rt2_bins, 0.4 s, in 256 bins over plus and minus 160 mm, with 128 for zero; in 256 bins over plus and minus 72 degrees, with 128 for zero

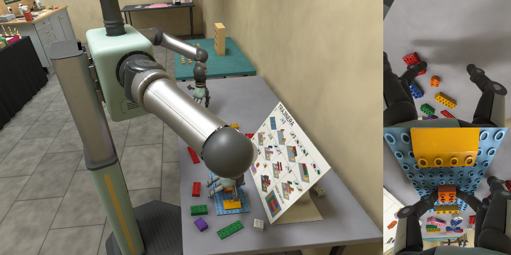R 320 -304 776, 9 34 -94, -96 28 1, 28, tips 0 -24 144, 23 79 144, 0 22 145, -23 79 144. L 476 259 819, 0 1 -100, 92 39 0, 76, tips 0 48 145, 23 -102 129, 0 -46 146, -23 -101 131. Base. Camera -56 -893 1558, 31 77 -57, 91 -41 -6

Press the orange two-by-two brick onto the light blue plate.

0 128 128 129 128 128 128 170 128 121 129 128 138 123 128 135 129 128 138 123 128 128 128 128 128 128 101 128 128 128 128 128 128 128 128 128 128 128 128 128 128 128
